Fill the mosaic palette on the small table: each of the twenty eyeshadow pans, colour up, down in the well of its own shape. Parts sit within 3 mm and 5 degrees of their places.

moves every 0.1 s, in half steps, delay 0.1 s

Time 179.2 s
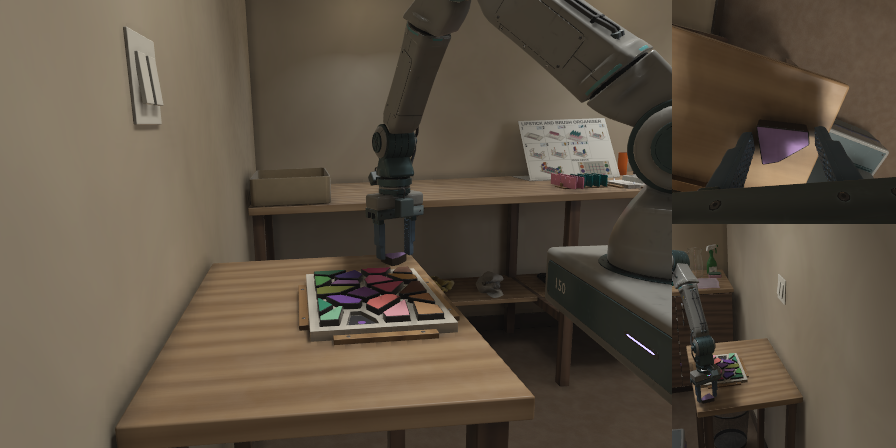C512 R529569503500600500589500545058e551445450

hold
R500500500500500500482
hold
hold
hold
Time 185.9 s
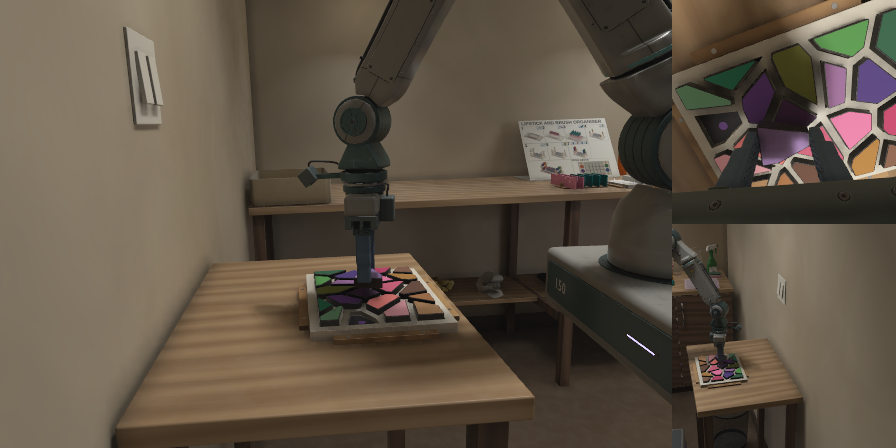C512 R509559435500600501512500599048e558430418

R480512424497472501500
R487522450499482502500
R493524474500490500500
R497520490
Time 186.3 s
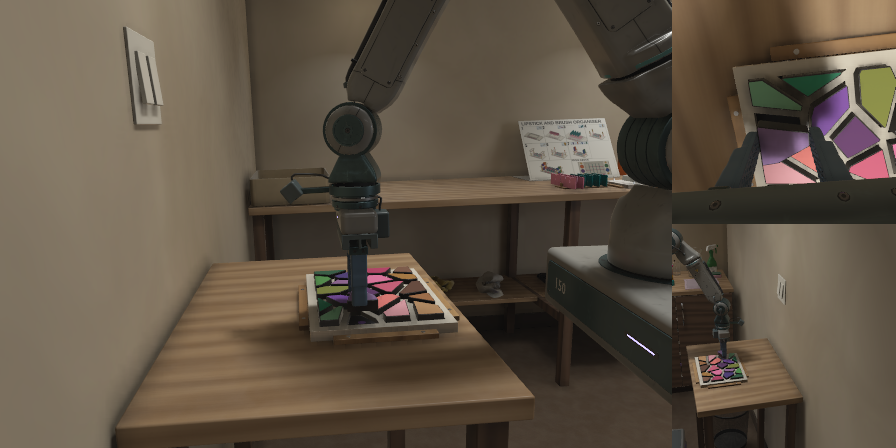C512 R505562421499600500493500600048e555432412

hold
R502504501
hold
hold
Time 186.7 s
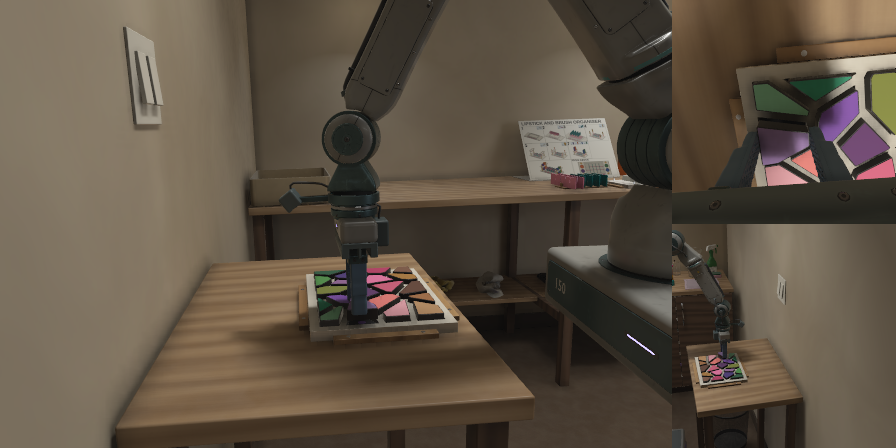C512 R505564420500600500493500600048e553433411

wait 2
R500502500
R500506500
R500510500
R500510500
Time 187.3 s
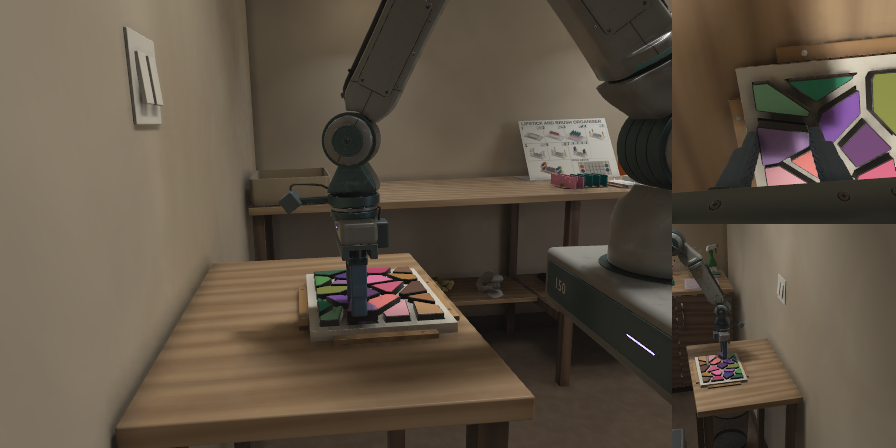C512 R505565420500600500493500600048e552433411

R500508500
R500506500
R500508500
hold
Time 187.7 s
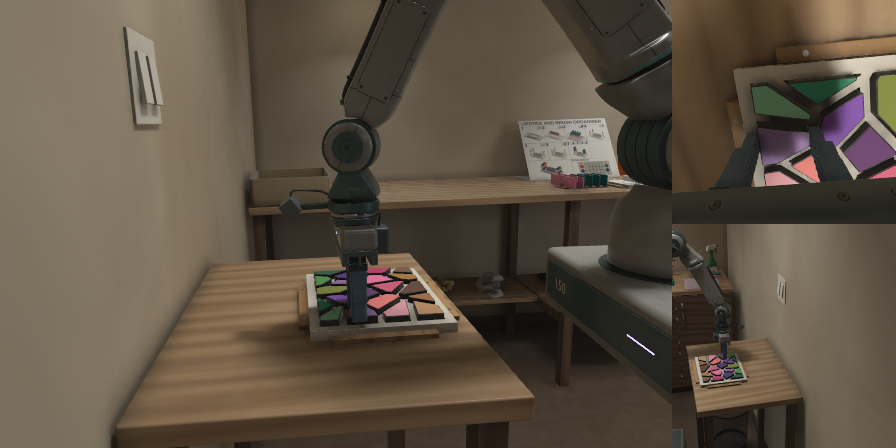C512 R505567420500600500493500600048e551434411

hold
R500500500
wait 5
R500500500500500500510
hold
